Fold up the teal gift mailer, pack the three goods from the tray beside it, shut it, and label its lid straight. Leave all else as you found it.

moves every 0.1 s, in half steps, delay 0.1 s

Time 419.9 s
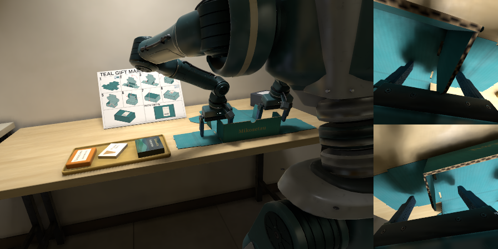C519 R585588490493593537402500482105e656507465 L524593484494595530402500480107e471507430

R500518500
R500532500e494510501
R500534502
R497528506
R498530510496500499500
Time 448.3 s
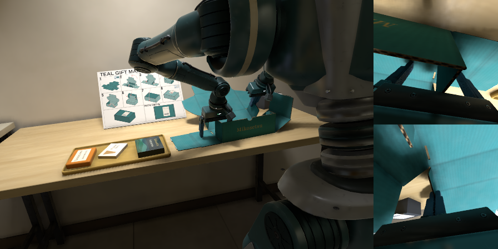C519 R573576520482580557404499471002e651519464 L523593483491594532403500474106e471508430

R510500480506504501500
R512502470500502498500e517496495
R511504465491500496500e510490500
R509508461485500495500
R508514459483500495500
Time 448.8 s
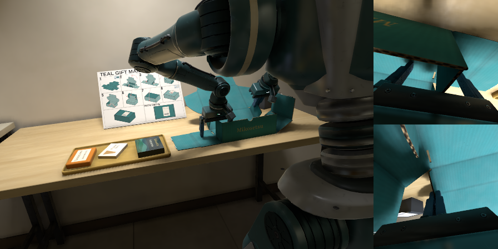C519 R576576514483579558404500473001e655519462 L523593483492594532403500476106e470508430

R508520461483498495500
R509528461485498495500
R509534463485500495500
R508538467485500495500
R506534477
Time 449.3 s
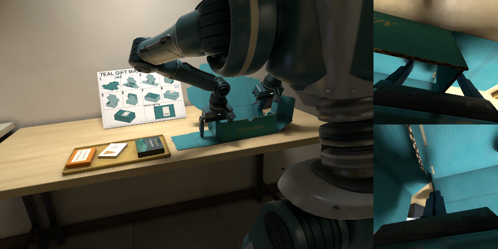C519 R578578506485584553404500472003e657520461 L523593483492594532403500476106e471508430

hold
hold
R500524498
R500524498494500499500
R502526488504504501500
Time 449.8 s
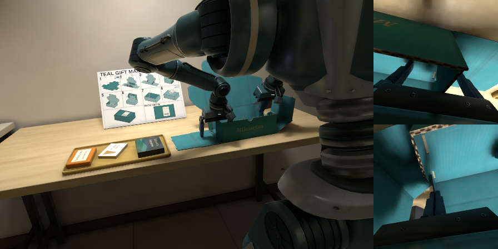C519 R578579504485584552404500472002e657520461 L523593483492594532403500476106e471508430

R504528480515506505500
R506532477515504505500
R506534479509502504500
R505532483504502503500e506514491
R504528489500500500500e503506496
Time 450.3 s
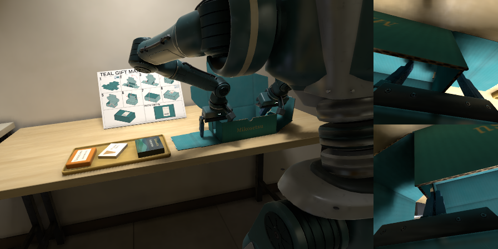C519 R579582499483573566403500475002e660526458 L523593483492594532403500476106e471508430

R503524494496500499500
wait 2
L493534493
L495526495
L496518497
L498510500502498500460e500498500
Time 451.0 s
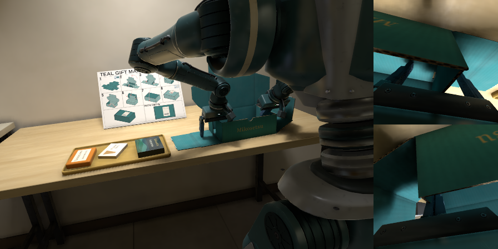C519 R579582499483572567403500475002e660526458 L523593483492594532403500476106e471508430

L498510502502498500460
L500510502502498498460
L500510502502498498460
L500510500500500500460
L498510500500500502460
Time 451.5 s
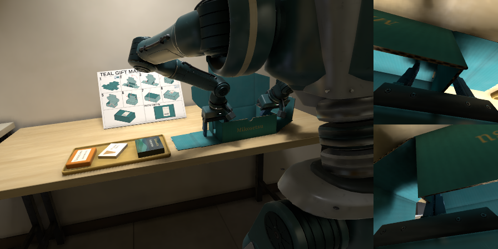C519 R579582499483572567403501475002e660526458 L523593483492594532403501475068e470507430

L498510502502500500460
L500510502502500500460
L498510500500500500460
L498510500500500500460
hold
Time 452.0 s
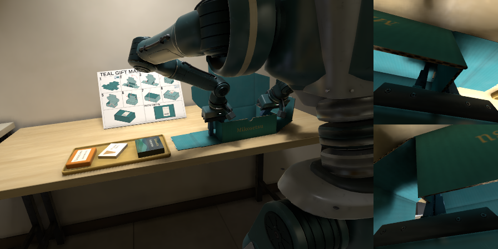C519 R579582499483572567403501475002e660526458 L523593483492594532403501475023e470508430

hold
hold
hold
R503520496 L502510502
R500512500496500501500 L502516502
R498504502500500502528 L502520502
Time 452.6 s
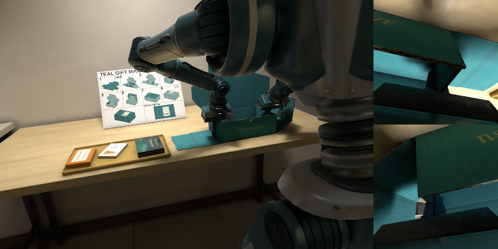C519 R579582499483572567403501475002e660526458 L523592483492594532403500475003e470508430

R495502503 L502526502
R498502502 L502530500
R504490491
R506474477
R511456463498498500500
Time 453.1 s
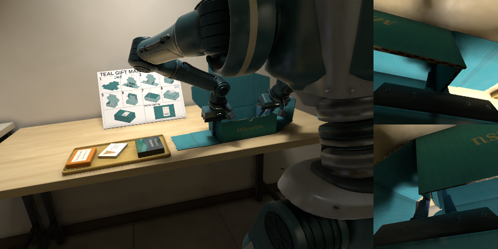C519 R579579496482572567403500475030e661525457 L523592483492594532403500475003e470508430

R514446458496498499500
R517438473483494503500e537456499
R520434492468490506494e547438497
R522434504457486510500e551434489
R524440511455486512487
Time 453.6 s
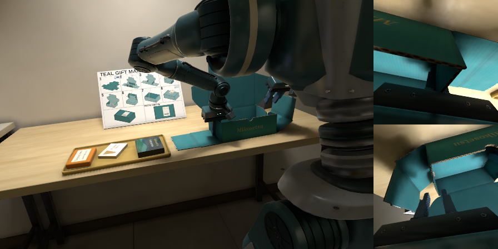C519 R584562490475583550405490469024e672513456 L523593483492594532403500475003e470508430

R538456524456486518500
R553476533457486524494
R564492539458488529500
R567504541462488529497
R567514541463488532500
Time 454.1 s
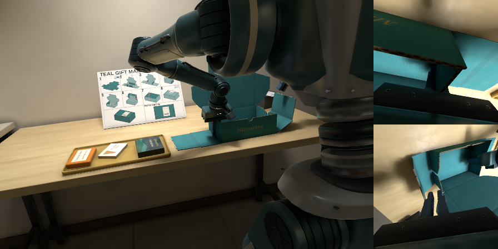C519 R599556497452587512415457468004e685507446 L523593483492594532403500475003e471508430

R556526535463490532495
R536554527467492532500
R513580519471494535500
R501592515473496534500
R495590513478498530500e452558517
